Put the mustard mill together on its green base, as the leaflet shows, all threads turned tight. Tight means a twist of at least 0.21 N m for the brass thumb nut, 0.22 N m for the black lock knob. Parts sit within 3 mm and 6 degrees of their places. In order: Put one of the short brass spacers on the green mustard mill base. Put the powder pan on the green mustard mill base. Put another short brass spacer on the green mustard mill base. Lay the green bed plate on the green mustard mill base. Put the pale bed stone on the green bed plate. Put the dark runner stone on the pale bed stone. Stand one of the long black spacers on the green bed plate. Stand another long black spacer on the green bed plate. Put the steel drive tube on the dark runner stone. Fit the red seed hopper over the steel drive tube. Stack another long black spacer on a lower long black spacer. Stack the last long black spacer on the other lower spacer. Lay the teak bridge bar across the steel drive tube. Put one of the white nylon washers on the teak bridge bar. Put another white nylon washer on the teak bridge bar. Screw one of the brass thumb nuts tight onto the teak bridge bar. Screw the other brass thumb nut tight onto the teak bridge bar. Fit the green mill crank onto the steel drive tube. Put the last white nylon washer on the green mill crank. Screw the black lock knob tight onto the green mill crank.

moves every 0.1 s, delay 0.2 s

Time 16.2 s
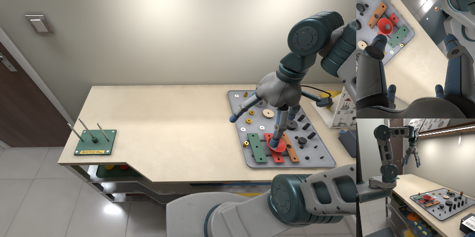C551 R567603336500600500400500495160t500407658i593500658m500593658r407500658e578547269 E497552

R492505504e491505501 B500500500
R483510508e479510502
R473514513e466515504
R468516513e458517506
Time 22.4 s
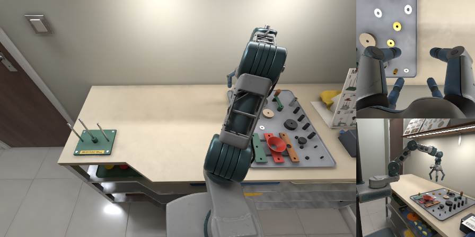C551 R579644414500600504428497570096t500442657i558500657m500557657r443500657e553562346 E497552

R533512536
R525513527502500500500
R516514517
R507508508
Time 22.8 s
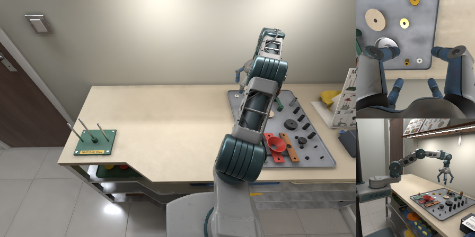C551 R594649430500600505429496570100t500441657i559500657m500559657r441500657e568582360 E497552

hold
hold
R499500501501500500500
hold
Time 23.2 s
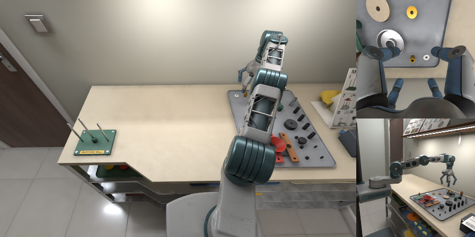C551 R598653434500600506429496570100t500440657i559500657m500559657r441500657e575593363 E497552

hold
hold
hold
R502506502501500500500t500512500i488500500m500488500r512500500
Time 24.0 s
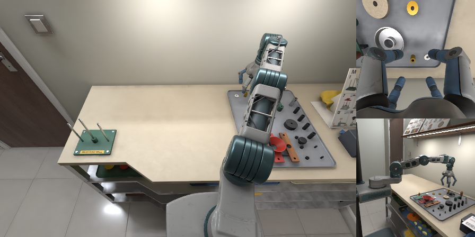C551 R599657436499600508428494569080t500451657i550500657m500550657r450500657e574592363 E497552

R505516506502500499500t500512500i488500500m500488500r512500500
R503509503t500512500i488500500m500488500r512500500
R500502501t500512500i488500500m500488500r512500500
Rt500505500i489500500m500489500r511500500
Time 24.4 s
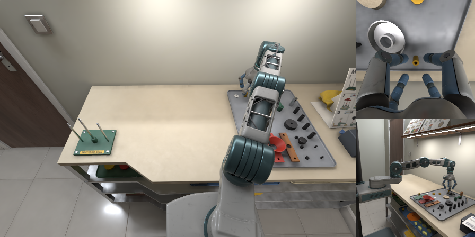C551 R601665439500599512428492569051t500466657i536500657m500536657r464500657e575597364 E497552

Rt500505500i495500500m500495500r505500500
Rt500502500i499500500
Rt500508497i492500496m500492496r508500496
Rt500501499i498500499m500498499r502500499
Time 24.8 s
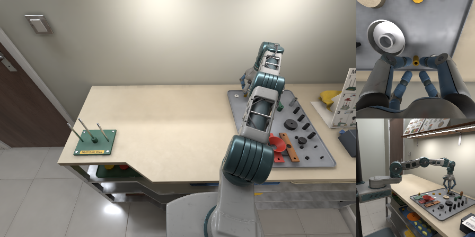C551 R601665439500599512428492569031t500475658i525500657m500525657r475500657e575597364 E497552

Rt500504498i492500497m500492497r508500497
Rt500507497i488500495m500488495r512500495
Rt500509496i486500494m500486494r514500494
Rt500495503i507500504m500507504r493500504
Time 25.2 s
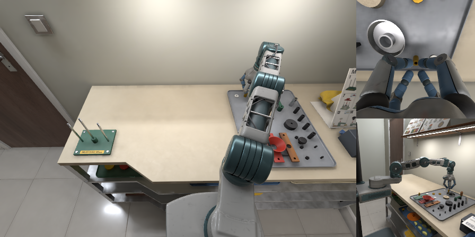C551 R601665439500599512428492569020t500480655i519500655m500519655r481500655e575597364 E497552

hold
R500505500
R500512500
R500516500t500499500r498500500
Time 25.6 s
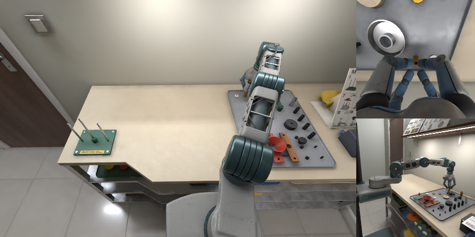C551 R601665439500599512428492569024t500478657i521500657m500521657r479500657e575597364 E497552

R500515500
R500510500
hold
hold
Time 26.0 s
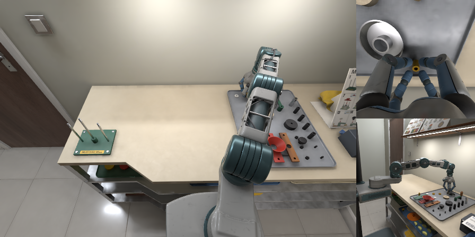C551 R601672439500599512428492569028t500477657i523500658m500523658r476500657e575598364 E497552

Rt500501500i498500500m500498500r501500500
Rt500505500i494500500m500494500r505500500
hold
Rt500505500i494500500m500494500r505500500
Rt500504500r505500500
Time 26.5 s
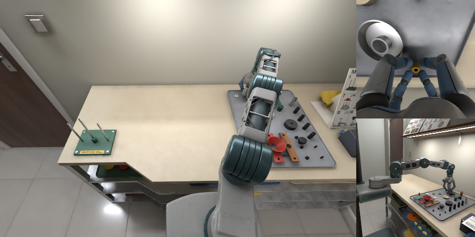C551 R601672439500599512428492569024t500478658i522500658m500521658r478500657e575599364 E497552

Rt500502499i496500498m500496498r503500499
Rt500505497i490500495m500490495r508500496
Rt500506496i488500493m500488493r510500494
hold
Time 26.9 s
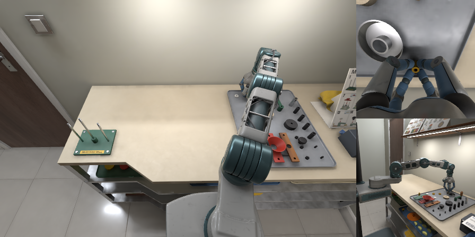C551 R601672439500599512428492569016t500483658i517500658m500517658r482500658e575599364 E497552

Rt500507497i488500494m500488494r510500495
Rt500507497r510500495
hold
Ri488500494
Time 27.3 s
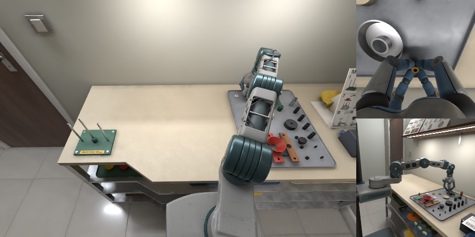C551 R601672439500599512428492569013t500483656i516500657m500515657r484500656e575599364 E497552

hold
Re498507501
Re495513502
R499500500e495519503
Re499520501
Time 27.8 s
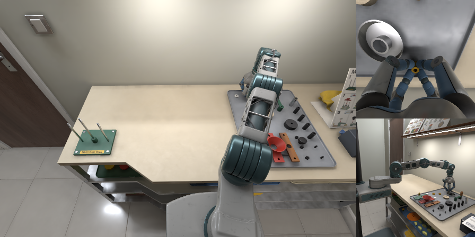C551 R601672439500599512428492569013t500484657i516500657m500515657r484500656e574599365 E497552

Re502521500
R501499500
R498492499
R494483498
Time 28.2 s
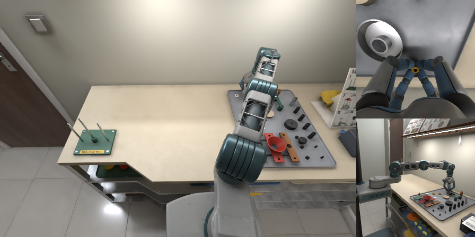C551 R601672439500599512428492569013t500484657i516500657m500515657r484500656e573604365 E497552

R484480493
R473482487
R461484482499500500500t500507496i487500493m500488493r511500494
R455485478t500509495i485500492m500486492r513500493
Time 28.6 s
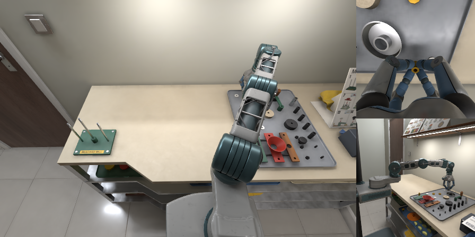C551 R598666437500599512428491569013t500484657i516500657m500515657r484500656e569599364 E497552

R454485476t500510495i483500491m500484491r514500492e454520480
R453485476t500510495i483500490m500483491r515500492e467552481
R451487473e480541482
R453487474498500500500
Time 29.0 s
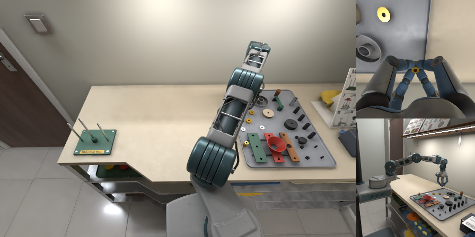C551 R581660430499599513428491569012t500484656i515500657m500515656r484500656e551592357 E497552

R455487477
R452486477498499501500
R452485477
R453486477
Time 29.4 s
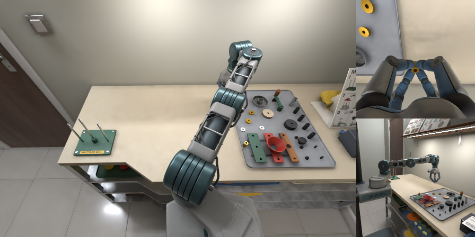C551 R560654419500599512428492569012t500484656i515500656m500515656r484500656e539601347 E497552

R453486477
R452485477
R453485477498500500500
R453485478
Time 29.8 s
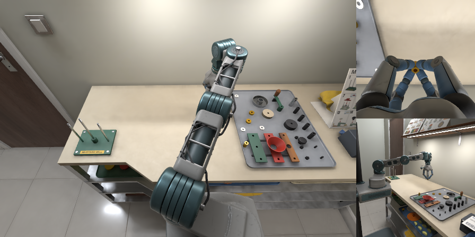C551 R540648409500599511427492568012t500484656i515500656m500515656r484500656e526596337 E497552

R453486478
R452486477
R453485477
R453485478498500501500
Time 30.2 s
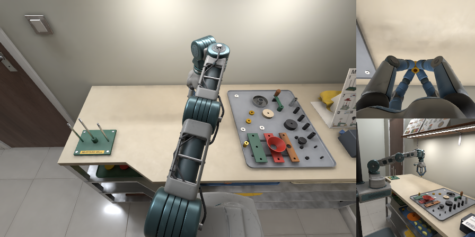C551 R520641399500599510427493568012t500484656i515500656m500515656r484500656e515590327 E497552

R453486478
R453486478
R453485477
R454485477499500500500
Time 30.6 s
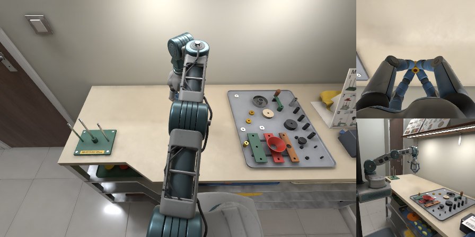C551 R499635389500600509428494569012t500484656i515500656m500515656r484500656e505584317 E497552

R454485478
R453485478
R453485478
R454486478499500500500
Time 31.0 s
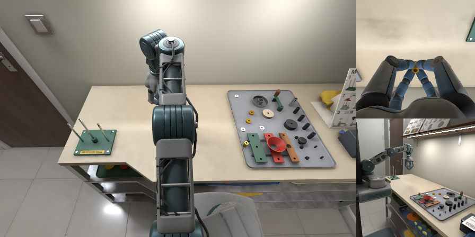C551 R479629380500600508428494569012t500484656i515500656m500515656r484500656e496578309 E497552

R454486478
R453485477
R453485477
R454485478
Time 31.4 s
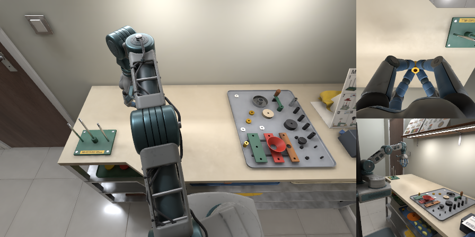C551 R459622370500600507428495569012t500484656i515500656m500515656r484500656e487573303 E497552

R454486478499499500500
R454486478
R457487480i483499490m501484491r515499492
R463489482i483499490m501484491r515499492e485492498
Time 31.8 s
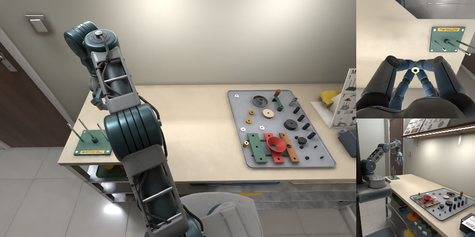C551 R439616360500600507428495569012t500484656i515500656m500515656r484500656e477568299 E497552

R472496487i483499490m501484491r515499492e488497500
R482502492499500501500i483499490m501484491r515499492e491502498
R491504495t500508496i486499492m501486493r512499494e495502497
Rt500506497i489499494m501490495r509499496e499499499
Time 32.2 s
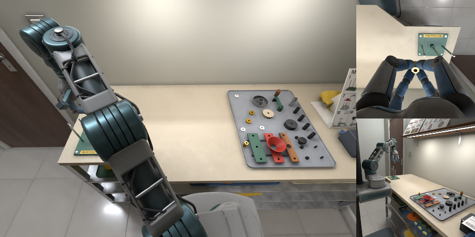C551 R423612352501600507427496568012t500484656i515500656m500515656r484500656e469567298 E497552

Ri489499494m501489495r509499496
Ri488498494m501489494r509498495
R500501501i488498494m501489494r510498495
R498509503i488498494m501489494r510498495
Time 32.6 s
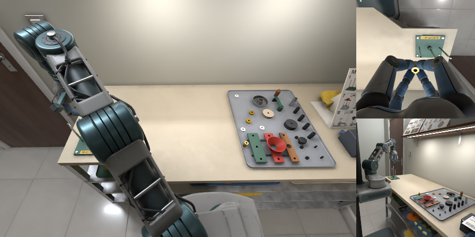C551 R421613351500600506427496569013t500484656i515500657m500515657r484500656e468567298 E497552

R495519508i488498494m501489494r510498495
R491530512500501500500i488498494m501489494r509498495
R489537514i488498494m501489495r509498495
R490535512i488498494m501489495r509498495
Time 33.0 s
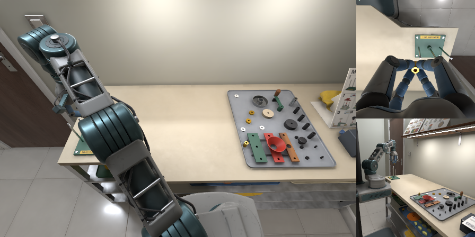C551 R419617353500600506427496569013t500484656i515500657m500515657r484500656e467570299 E497552

R493527510i488498494m501489494r510498495
R496515506i488498494m501489494r510498495
Ri488498494m501489494r509498495
Ri488498494m501489495r509498496
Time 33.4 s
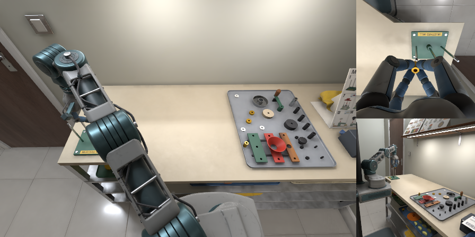C551 R415631358500600506428496569013t500484656i515500657m500515657r484500656e463582305 E497552

Ri488498494m501489495r509498496
R500500500i488498494m501489495r509498496
R500502499i488498494m501489494r510498495
R500504499i488498494m501489494r510498495
